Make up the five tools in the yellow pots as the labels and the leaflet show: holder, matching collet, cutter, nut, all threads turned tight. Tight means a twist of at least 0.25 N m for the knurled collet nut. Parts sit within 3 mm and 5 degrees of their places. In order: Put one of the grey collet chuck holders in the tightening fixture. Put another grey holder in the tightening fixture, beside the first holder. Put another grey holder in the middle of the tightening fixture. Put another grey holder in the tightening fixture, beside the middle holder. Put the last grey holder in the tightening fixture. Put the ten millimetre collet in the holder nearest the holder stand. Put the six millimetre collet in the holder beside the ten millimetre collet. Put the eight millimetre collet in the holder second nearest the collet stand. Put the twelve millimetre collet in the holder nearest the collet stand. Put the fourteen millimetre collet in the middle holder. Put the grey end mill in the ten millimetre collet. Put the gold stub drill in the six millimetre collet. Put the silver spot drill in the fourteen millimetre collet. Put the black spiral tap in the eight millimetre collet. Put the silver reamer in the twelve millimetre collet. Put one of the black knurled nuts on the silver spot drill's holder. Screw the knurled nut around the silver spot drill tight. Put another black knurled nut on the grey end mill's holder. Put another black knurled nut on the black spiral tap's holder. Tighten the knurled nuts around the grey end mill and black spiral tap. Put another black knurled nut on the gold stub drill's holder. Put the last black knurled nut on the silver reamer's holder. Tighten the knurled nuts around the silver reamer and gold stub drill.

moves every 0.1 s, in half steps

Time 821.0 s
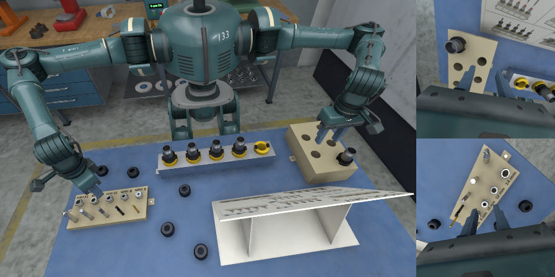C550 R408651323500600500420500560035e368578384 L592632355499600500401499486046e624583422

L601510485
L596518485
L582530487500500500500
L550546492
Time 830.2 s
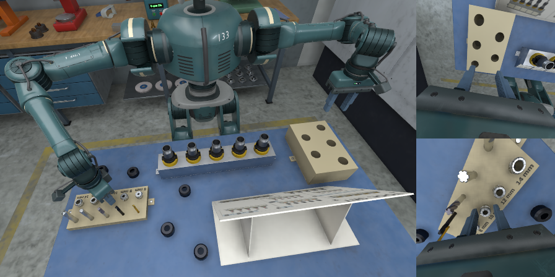C550 R411668324500600500420500560033e369583380 L599619378500600500400500494046e625584445

hold
hold
hold
hold
R500492500
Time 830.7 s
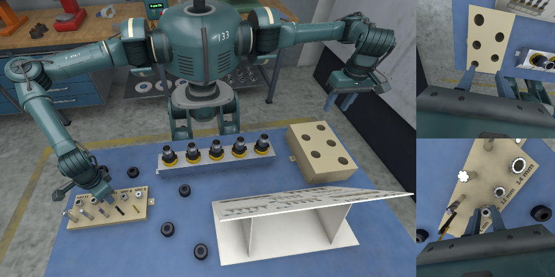C550 R411668324500600500420500560023e369583380 L599619378500600500400500494046e625584445

R503466501
R511440502
R533426510 L500500500
R557426519
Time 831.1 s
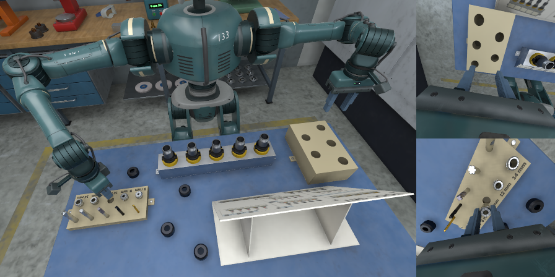C550 R414657325500600499420500560023e368580381 L599619378500600500400500494046e625584445

R578442524
R592456528
R597468531e536472456
R598474533
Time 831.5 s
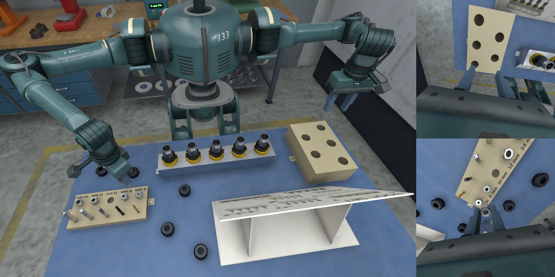C550 R430647330500600500420500560023e374576375 L599619378500600500400500494046e625584445

R599474532
R601476531
R601476531
R599476532
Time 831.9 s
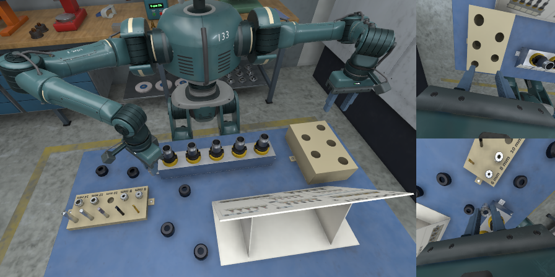C550 R454641338499600500420500560023e385571364 L599619378500600500400500494046e625584445

R599476532e577470453
R599476532
R601476531
R601476531
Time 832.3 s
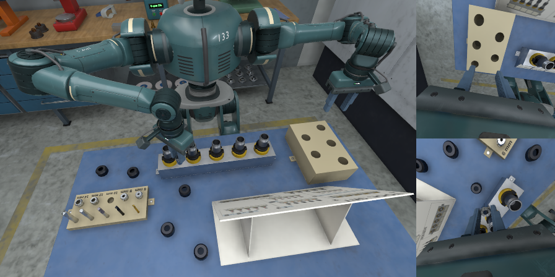C550 R476636345499600500420499560023e403565354 L599619378500600500400500494046e625584445

R597476531
R597476531
R599476530e594478485
R601476531e599478492
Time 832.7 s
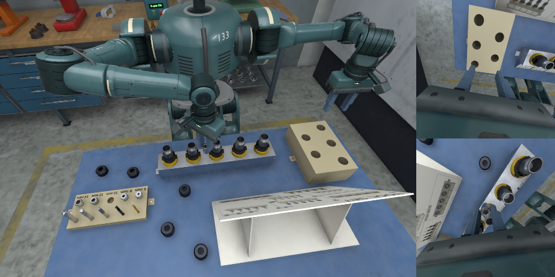C550 R497631352499600501420499560023e423561349 L599619378500600500400500494046e625584445

R599476530e597484499
R599476532
R599476532
R599476532
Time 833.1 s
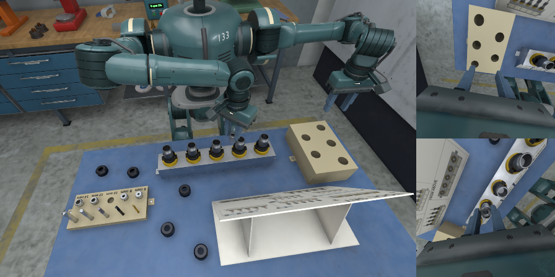C550 R518626359499600501420499560023e445559350 L599619378500600500400500494046e625584445

R599480532
R599490530497500499500
R594510529
R578526524
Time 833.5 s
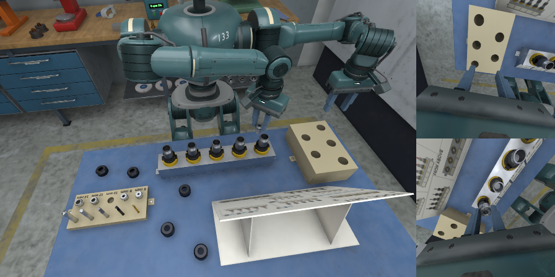C550 R539624366499600500420499560023e466560355 L599619378500600500400500494046e625584445

R545536514
R518534504
R504520499
hold
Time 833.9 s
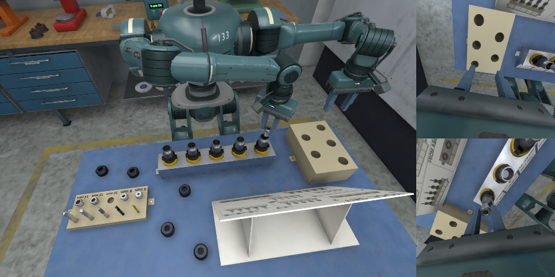C550 R546630368500600500420500560023e472564357 L599619378500600500400500494046e625584445

hold
hold
R500500500
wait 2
R496514506
R492528509
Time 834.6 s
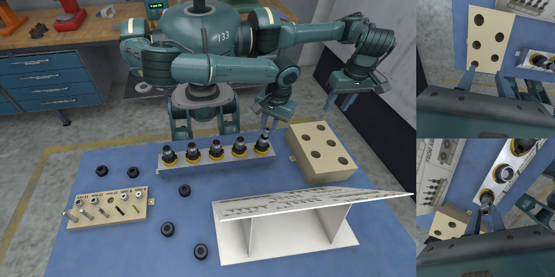C550 R545632368500600500420500560023e472564357 L599619378500600500400500494046e625584445

R496536506
R498534501
R500528500e504508499
R500522500e504504501
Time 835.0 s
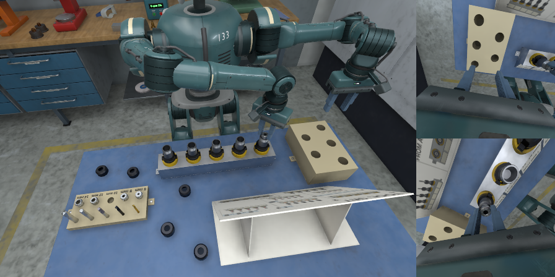C550 R545639369500600500420500560023e472567356 L599619378500600500400500494046e625584445

R500512500
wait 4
R500500500
hold
hold
hold
R500500500500500500511
hold
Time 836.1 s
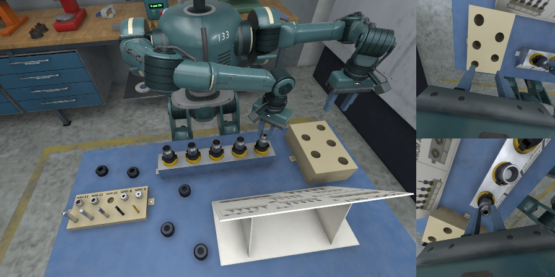C550 R545640369500600500420500560024e472567356 L599619378500600500400500494046e625584445

hold
hold
R498492501
R495470497500496500500
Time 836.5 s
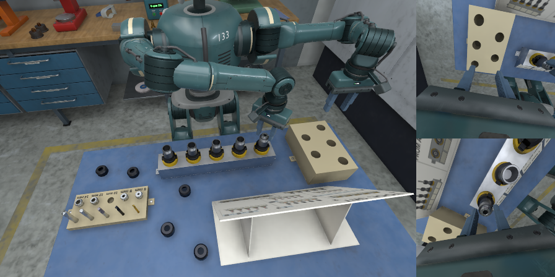C550 R545639369500600500420500560034e472567356 L599619378500600500400500494046e625584445

R478454492500490500500
R445458481500484500500
R418474469500480500500
R403494463502478499500
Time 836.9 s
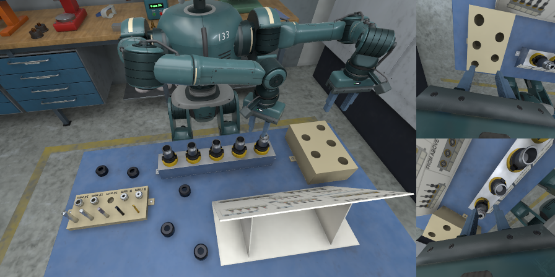C550 R534631365500600499414501551034e461562353 L599619378499600500400499494046e625584445

R401510464503480501500
R401520464501482502500
R401524464501482502500
R403524463501482502500e406510491
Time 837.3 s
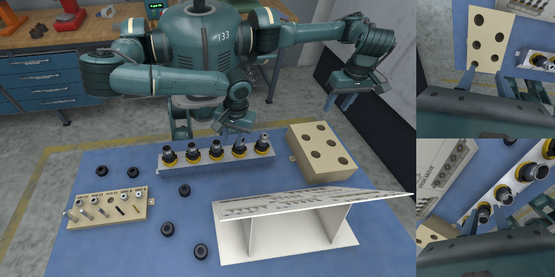C550 R516634358501600500408501540034e440564347 L599619378499600500400499494046e625584445

R401524464501484502500e404508498
R403524463501484502500e405510505
R404524465501484502500
R401524464500482500500
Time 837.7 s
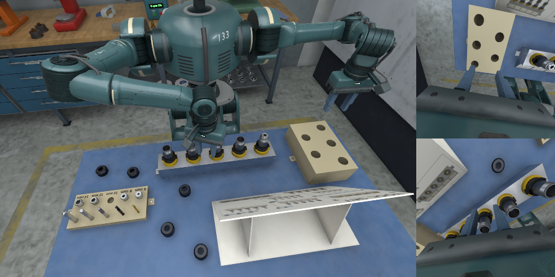C550 R492639349500600500404500527034e419566348 L599619378499600500400499494046e625584445

R401522464500482500500
R401522464501484502500
R403522463499484503500e420514533
R404524465501484502500e424512538
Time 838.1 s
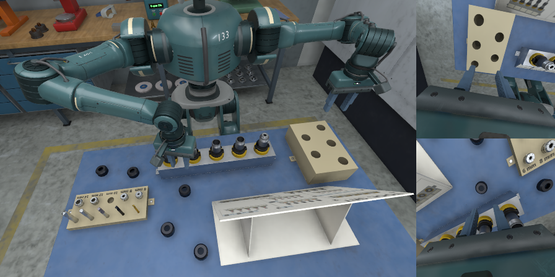C550 R471644341500600500401500514034e399571354 L599619378499600500400499494046e625584445

R404522465500482500500
R404524465500482500500
R406528464501482502500
R408538466501480502500
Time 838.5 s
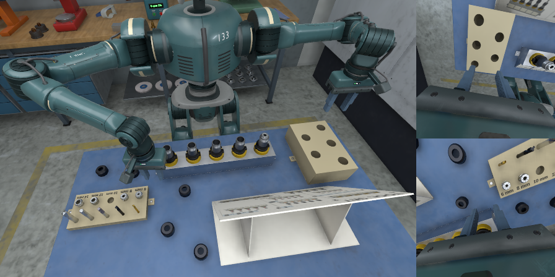C550 R451650333501600500400501501034e384575364 L599619378499600500400499494046e625584445

R418550469499480503500
R437564475498482501500e479524518
R459568484500486500500e493518504
R481556494500492500500e501516497
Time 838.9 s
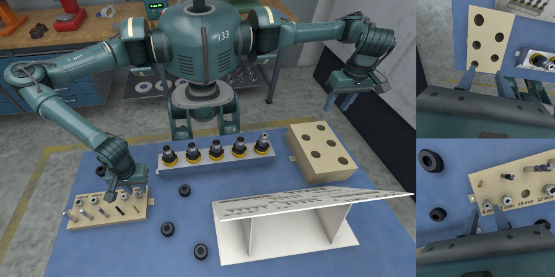C550 R436662328500600500401500488034e379580368 L599619378500600500400500494046e625584445

R495538497
R500518500
hold
hold
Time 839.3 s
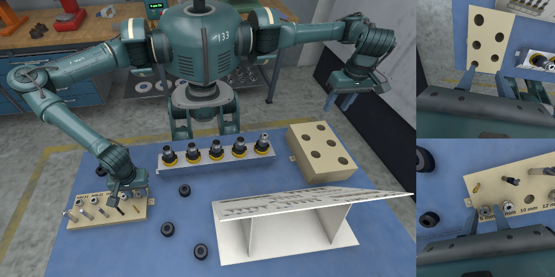C550 R436668327500600500401500486034e379582367 L599619378500600500400500494046e625584445

hold
hold
R502500499500500500478
hold
hold
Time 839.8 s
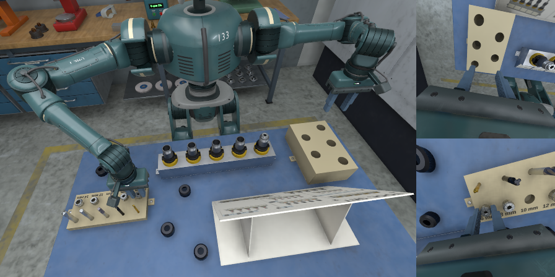C550 R436668327500600500401500486024e380582367 L599619378500600500400500494046e625584445

hold
hold
R500496500
R500472500
R504444501
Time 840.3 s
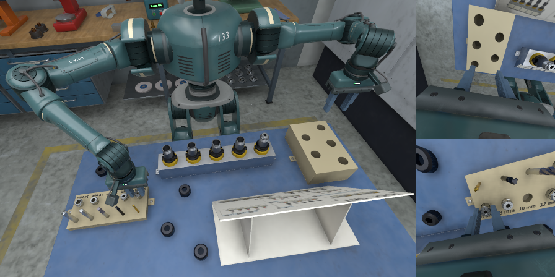C550 R436664327500600500401500487024e379581368 L599619378500600500400500494046e625584445

R517418507
R534406514
R554416524
R574432532e533464474
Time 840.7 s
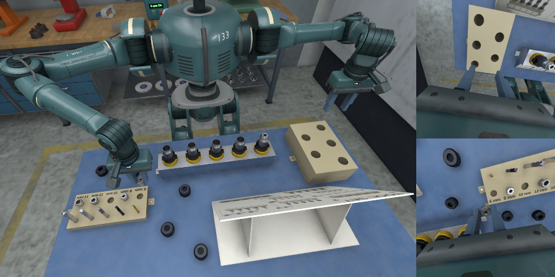C550 R445646331500600500401500486024e380575368 L599619378500600500400500494046e625584445

R586452536e550466462
R596464540e559470457
R599474543e568474456
R599476543
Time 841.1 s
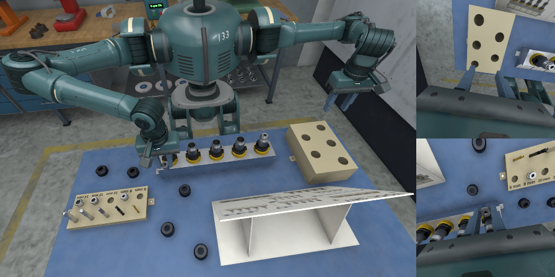C550 R465638340500600500401500486024e392568359 L599619378500600500400500494046e625584445

R598476541
R601476542
R598478541
R599476543e595474476
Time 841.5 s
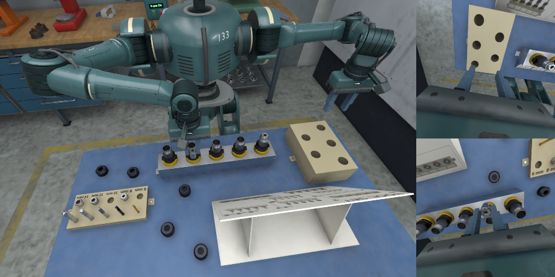C550 R484634348500600500401500486024e410564351 L599619378500600500400500494046e625584445

R599476543
R601476542
R596478541
R591482537
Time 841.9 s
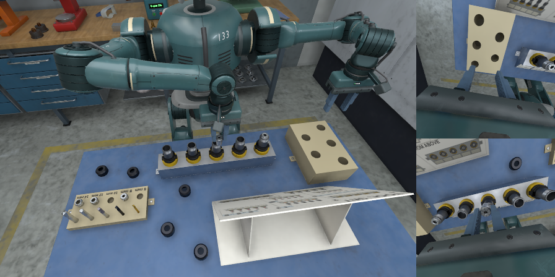C550 R507628358499600501401500486024e432560348 L599619378500600500400500494046e625584445

R588490536
R584498535e586494511
R562512528
R537520517
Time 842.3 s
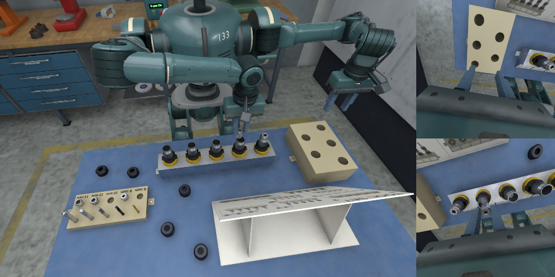C550 R523629365499600501401499486024e449559350 L599619378500600500400500494046e625584445

R515516506
R504506501
hold
R500500500498500501500
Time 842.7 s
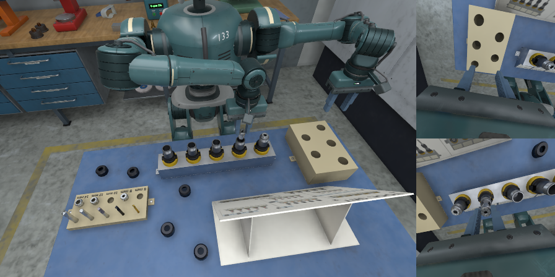C550 R524631365500600500401500486024e452560350 L599619378500600500400500494046e625584445

hold
hold
R498516501
R499532503
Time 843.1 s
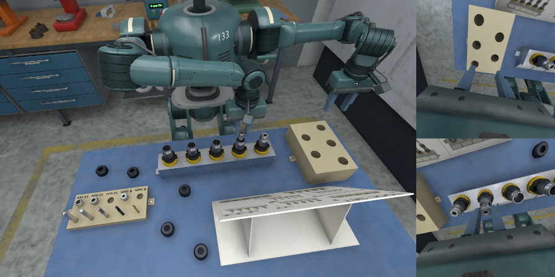C550 R524632365500600500401500487024e452561350 L599619378500600500400500494046e625584445

R499534503
R500528500
R500522500
R500518500
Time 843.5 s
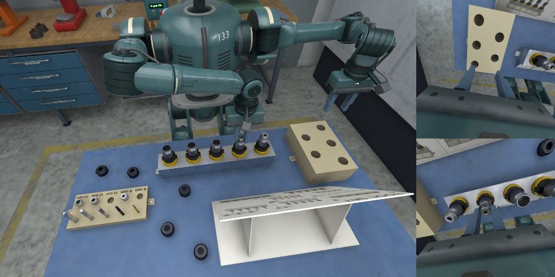C550 R524639366500600500401500487024e453564349 L599619378500600500400500494046e625584445

R500512500
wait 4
R500500500
hold
hold
hold
R500500500500500500511
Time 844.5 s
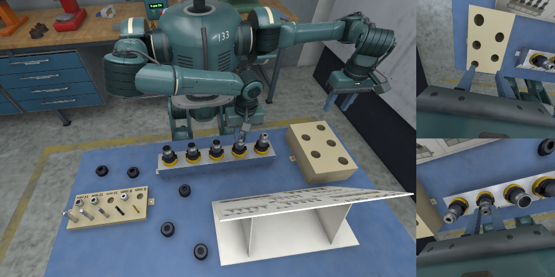C550 R524640366500600500401500486024e453565349 L599619378500600500400500494046e625584445

hold
hold
hold
R497492499
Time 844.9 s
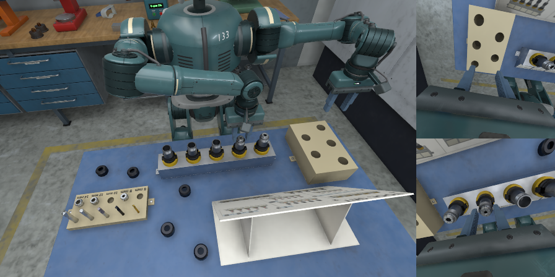C550 R524640366500600500401500487035e453565349 L599619378500600500400500494046e625584445

R495470497
R478456491
R444460479
R415478467
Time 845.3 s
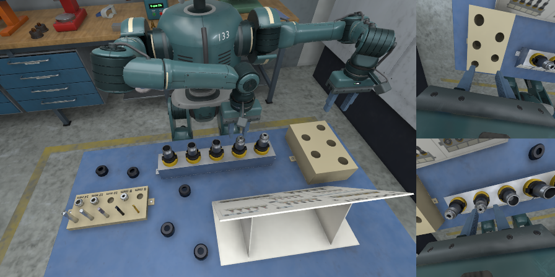C550 R518632363500600500401500486035e446561349 L599619378499600500400499494046e625584445

R403502463
R403518463
R402526461e402512503
R403530463e405512511
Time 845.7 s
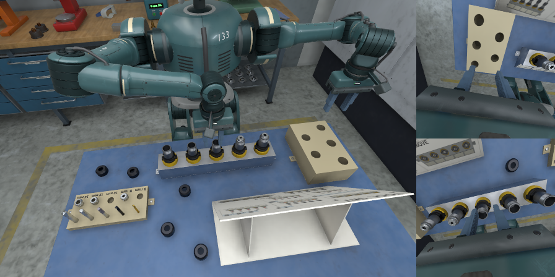C550 R498635355500600500401500486035e424562348 L599619378499600500400499494046e625584445

R403530463e408516516
R405530462e408522521
R406528464e414520527
R403530463
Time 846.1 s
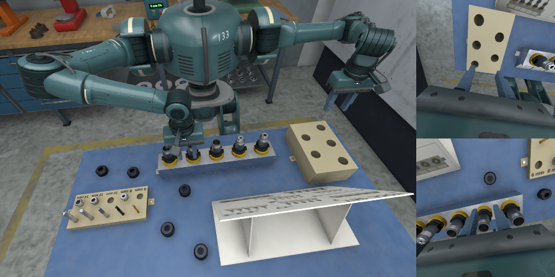C550 R477641347500600500401500486035e404567353 L599619378499600500400499494046e625584445

R405528462
R405530462
R405530462
R403530463
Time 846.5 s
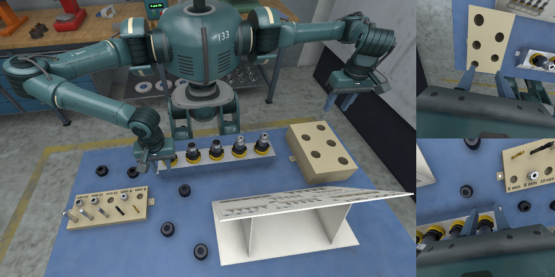C550 R456648339500600500401500486035e387573362 L599619378499600500400499494046e625584445

R406528464e446516546
R405530462e455512543
R407532462501500502500e460518539
R413540466e468524532
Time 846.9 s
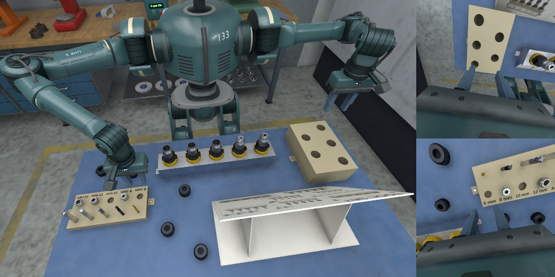C550 R436654331500600500401500486035e376576371 L599619378499600500400499494046e625584445

R423550471e477522525
R442556477500500500500
R470550487
R492536496
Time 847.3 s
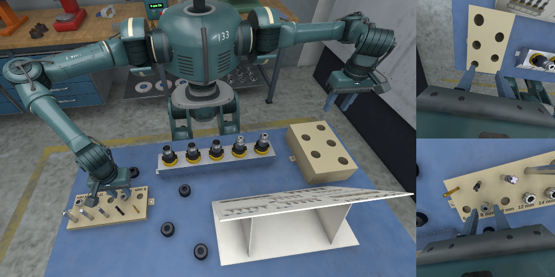C550 R423665326500600500401500486035e373581374 L599619378500600500400500494046e625584445

R503518501
hold
hold
hold
hold
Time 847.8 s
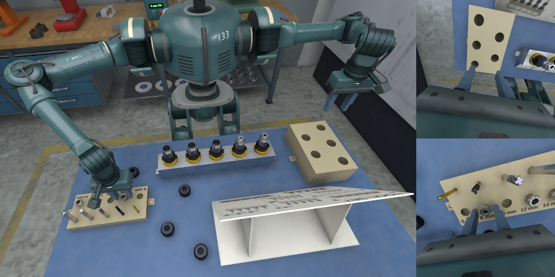C550 R424667326500600500401500486035e374582374 L599619378500600500400500494046e625584445

R500498500500500500478
hold
R500500500
hold
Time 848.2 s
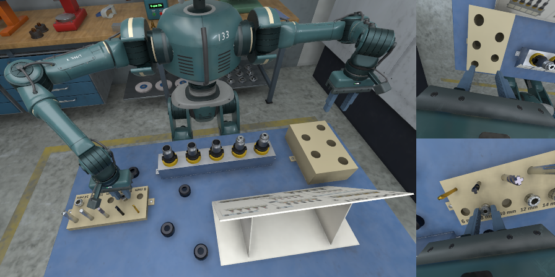C550 R424667326500600500401500486024e374582374 L599619378500600500400500494046e625584445

R500492500
R500468500
R508440504
R526422514
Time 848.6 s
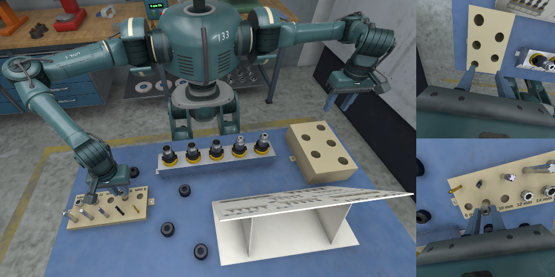C550 R425659327500600500401500487024e373580375 L599619378500600500400500494046e625584445

R544418525
R560426535e513468489
R573436541e521466480
R579446545e527468474
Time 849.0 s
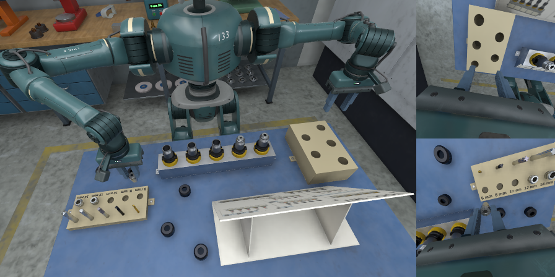C550 R438643334500600500401499486024e375574374 L599619378500600500400500494046e625584445

R581452547e532468470
R584454548
R584454548
R584454548
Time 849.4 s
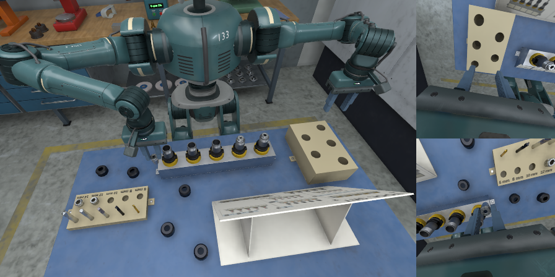C550 R456633345499600500401499486024e383567366 L599619378500600500400500494046e625584445

R583456546
R584460548e567458467
R584468548e574458469
R581486547e576470468
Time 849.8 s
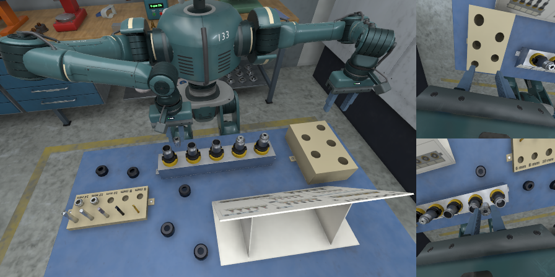C550 R474626355499600500401499486024e398558359 L599619378500600500400500494046e625584445

R570506540e570486470
R544526523e547502478
R518530509
R503518503
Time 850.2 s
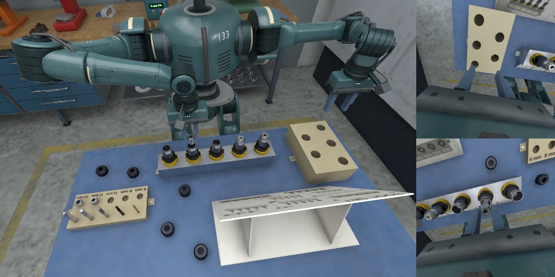C550 R482630360499600500401499486024e409557354 L599619378500600500400500494046e625584445

R500506500
hold
hold
hold
R498516501
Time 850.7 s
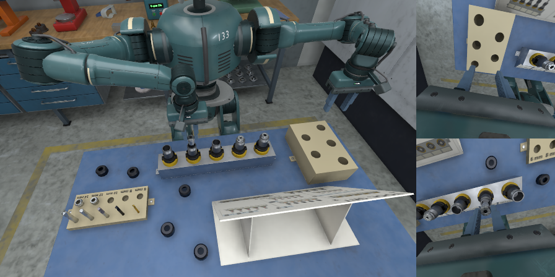C550 R482631360500600500401500486024e409558354 L599619378500600500400500494046e625584445

R497532499
R497536499
R500530500
R501524502
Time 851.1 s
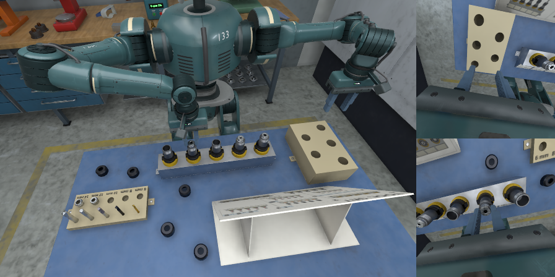C550 R482638360500600500401500486024e410561352 L599619378500600500400500494046e625584445

R498518501
R500510500
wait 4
R500500500
hold
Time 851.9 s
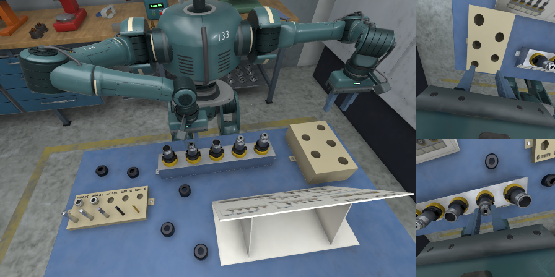C550 R482639360500600500401500486024e410562352 L599619378500600500400500494046e625584445

hold
hold
R500500500500500500511
hold
hold
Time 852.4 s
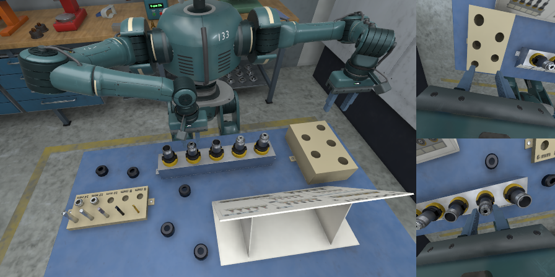C550 R482639360500600500401500486035e410563352 L599619378500600500400500494046e625584445

hold
R499492498500502500500
R495472497500506500500
R478458491500510500500
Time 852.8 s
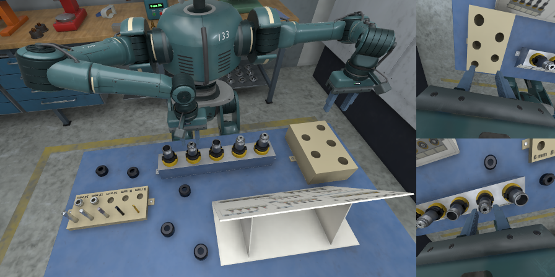C550 R481635359500600500401500489035e409561352 L599619378499600500400500494046e625584445

R446466476500518500500
R421486465500524500500
R409510461500522500500e413518544
R408526459500520500500e420526546
